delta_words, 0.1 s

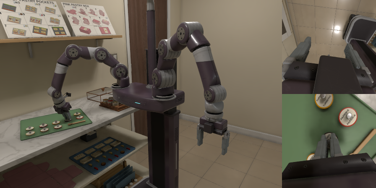R -521 509 1284, 10 90 41, 97 0 -23, 12. L 271 445 736, 0 100 0, -71 0 71, 94. Base. Camera 542, -1 27 96, 100 4 0

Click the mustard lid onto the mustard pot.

R up 6 away 1 tipaway 0 close 12 L right 0 B500500500
